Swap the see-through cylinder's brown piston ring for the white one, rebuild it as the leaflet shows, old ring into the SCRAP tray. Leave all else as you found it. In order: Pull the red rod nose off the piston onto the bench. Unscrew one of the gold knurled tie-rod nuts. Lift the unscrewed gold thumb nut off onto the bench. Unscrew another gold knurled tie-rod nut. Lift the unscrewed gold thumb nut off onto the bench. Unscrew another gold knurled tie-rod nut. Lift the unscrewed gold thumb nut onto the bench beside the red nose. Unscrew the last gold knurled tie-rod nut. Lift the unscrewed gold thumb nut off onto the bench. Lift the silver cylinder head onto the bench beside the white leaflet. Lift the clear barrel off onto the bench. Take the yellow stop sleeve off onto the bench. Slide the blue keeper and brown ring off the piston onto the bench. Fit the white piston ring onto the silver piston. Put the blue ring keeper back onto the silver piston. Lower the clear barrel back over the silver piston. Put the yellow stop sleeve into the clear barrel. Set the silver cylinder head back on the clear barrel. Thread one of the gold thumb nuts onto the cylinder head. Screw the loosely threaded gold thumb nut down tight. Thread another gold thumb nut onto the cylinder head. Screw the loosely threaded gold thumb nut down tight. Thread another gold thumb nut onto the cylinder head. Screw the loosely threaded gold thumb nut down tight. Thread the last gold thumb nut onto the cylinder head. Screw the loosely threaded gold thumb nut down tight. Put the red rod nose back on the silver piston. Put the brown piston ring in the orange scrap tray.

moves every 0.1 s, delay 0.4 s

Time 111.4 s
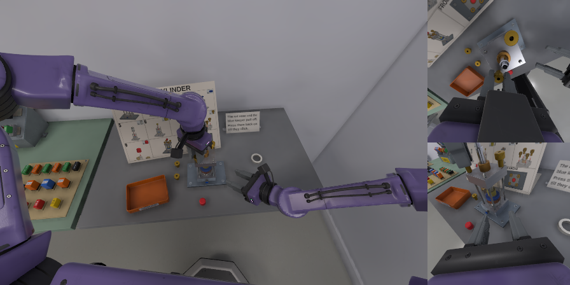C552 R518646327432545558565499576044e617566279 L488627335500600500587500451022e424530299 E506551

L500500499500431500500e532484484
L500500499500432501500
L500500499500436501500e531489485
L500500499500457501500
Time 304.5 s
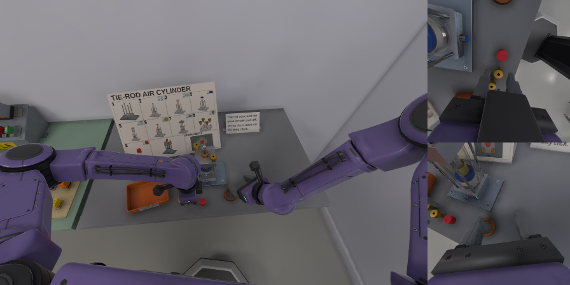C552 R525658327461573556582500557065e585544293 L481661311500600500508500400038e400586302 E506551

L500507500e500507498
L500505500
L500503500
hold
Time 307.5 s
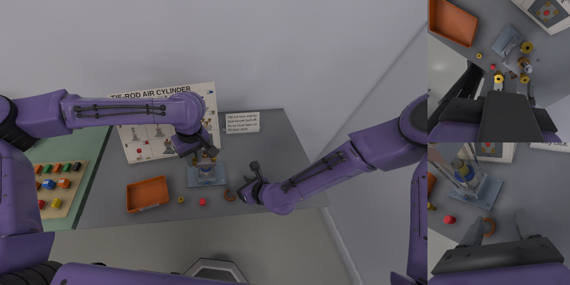C552 R525658327461573556582500557065e585544293 L486622329500600500579500561022e406556305 E506551

L501511506501478500500e523467491
L500510503501490500500e514483496
Le506493498
hold
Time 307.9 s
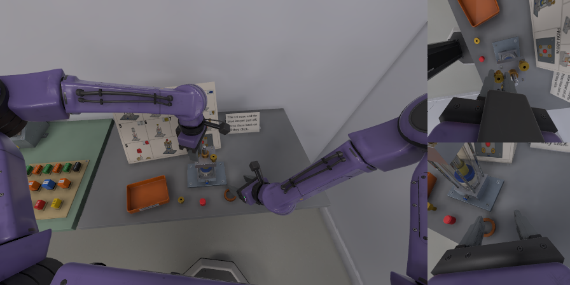C552 R525658327461573556582500557065e585544293 L488621333500600499526501597022e413543303 E506551

L499500499500500500500
hold
L500502500
L501505500e504499501
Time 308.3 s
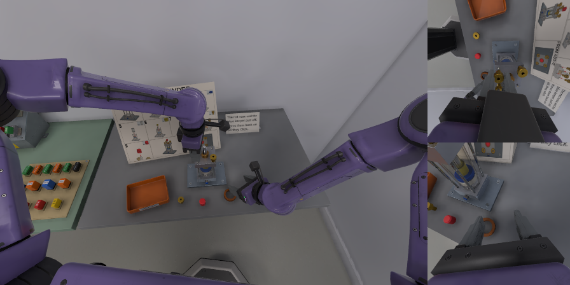C552 R525658327461573556582500557065e585544293 L487624335500600500512500599022e419534301 E506551

L501508500e507497501
L501509500e507496500
L500507500e507496500
L500505500e506495499
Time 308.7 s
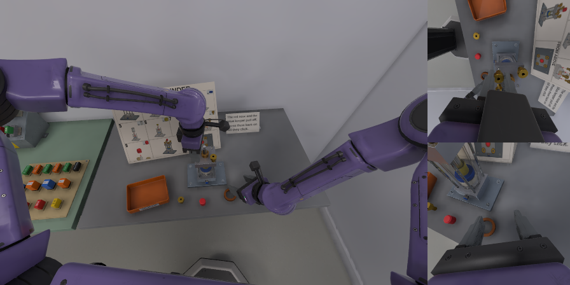C552 R525658327461573556582500557065e585544293 L487624335500600500512500599022e419534301 E506551

L500502500500513500500e508492497
L500501499500537500500e502497499
L500501499500557500500
L500501499500567500500e485519507
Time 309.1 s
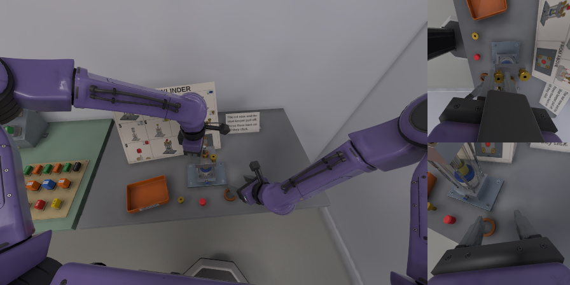C552 R525658327461573556582500557065e585544293 L488628335500600500512500599022e421533301 E506551

L500501499500569500500
L500500499500569500500e483527509
L500500499500569500500
L500500499500569500500e486526507
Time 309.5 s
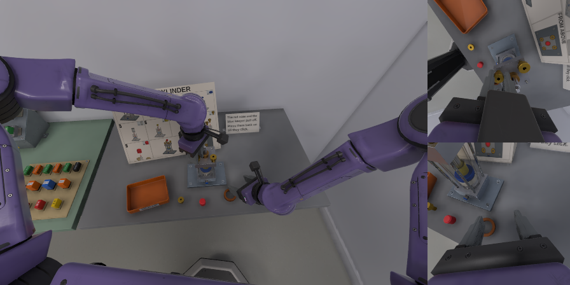C552 R525659327461573556582500557065e585544293 L487628335500600500558500581022e422533301 E506551

L500501499499569500500
L500501499500568500500e490525506
L500501499500568500500
L500500499500569500500e491524504
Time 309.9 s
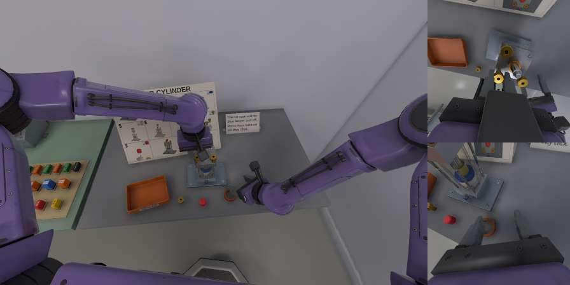C552 R525659327461573556582500557065e585544293 L488628335500600500600500504022e416542304 E506551

L500500499500569500500
L500500499500569500500e493523503
L500500499500568500500
L500501499500568500500e497521503
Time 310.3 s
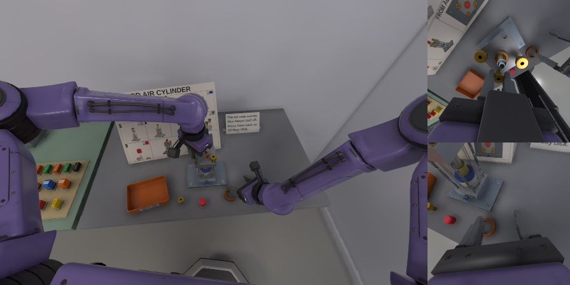C552 R525659327461573556582500557065e585544293 L488628335500600500566500425022e412550306 E506551

L500501499500569500500
L500501499500569500500e498520502
L500501499500569500500e496522501
L500500499500568500500
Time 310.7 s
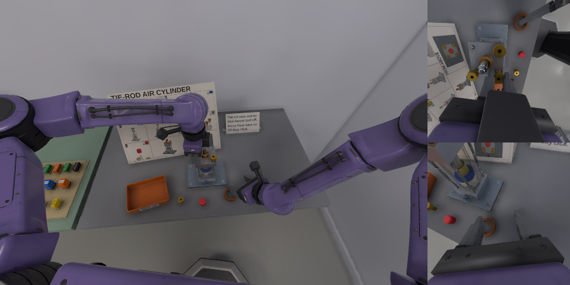C552 R525658327461573556582500557065e585544293 L488628335500600500482500402022e410558307 E506551

L500500499500569500500e499519501
L500501499500569500500
Re501500500 L500501499500569500500e499520500
L500501499500568500500
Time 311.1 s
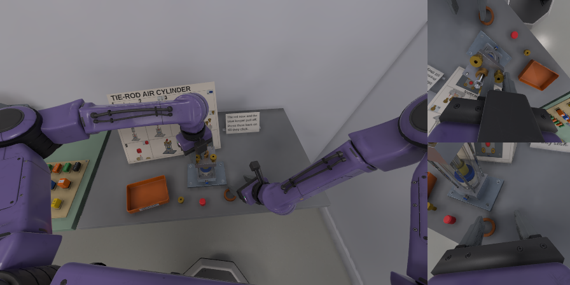C552 R525658327461573556582500557065e585544293 L488628335500600500412500453022e408565307 E506551

L500501499500568500500e499521499
L500500499500568500500
L500500499500569500500e502523499
L500500499500569500500e502526498
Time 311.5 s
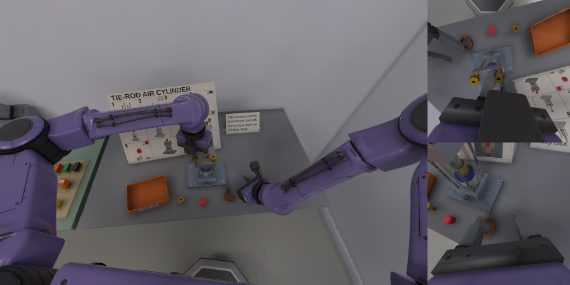C552 R525658327461573556582500557065e585544293 L488628335500600500408500539022e408572308 E506551

L500500499500555499500
L500500499500531499500
L500500499500511500500
hold
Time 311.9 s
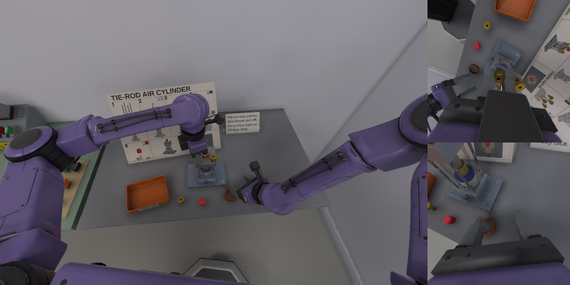C552 R525658327461573556582500557065e585544293 L487628335500600500473500596022e408579307 E506551

hold
L500501499500500500510
L500501499500500500508
L500500500500496500500
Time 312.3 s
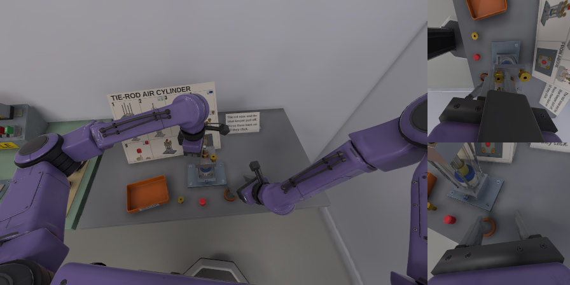C552 R525658327461573556582500557065e585544293 L488628335500600500512500599022e409584307 E506551

L500500500500475500500
L500500501500451500500e498487501
L500500500500436500500
L500499500500432500500e498483501
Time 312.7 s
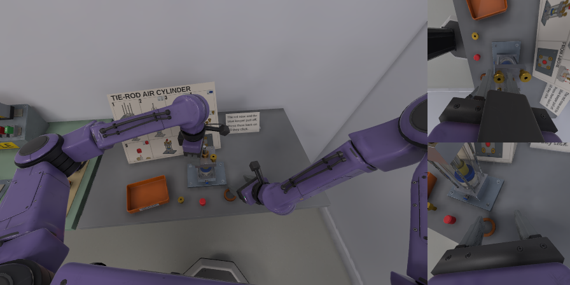C552 R525658327461573556582500557065e586544293 L488628335500600500512500599030e409584307 E506551

L500499500500431500500
L500500500500431500500e500484501
L500500500500432500500
L500500499500432500500e500484500
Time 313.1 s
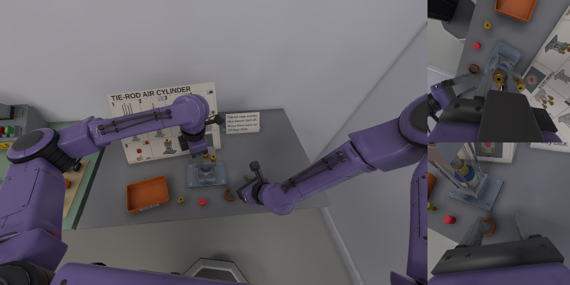C552 R525659327461573556582500557065e585544293 L488629335500600500452500588030e409580307 E506551

L500499500500431500500
L500500500500431500500e499483499
L500500500500431500500
L500500499500432500500e501484499
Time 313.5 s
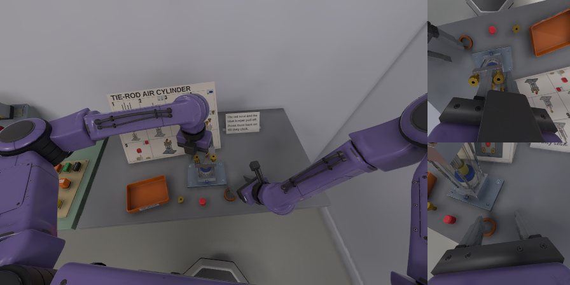C552 R525658327461573556582500557065e586544293 L488628335500600500401500517030e408573308 E506551

L500499500500432500500
L500500500500432500500e503483499
L500499500500431500500
L500500499499431500500e504482498
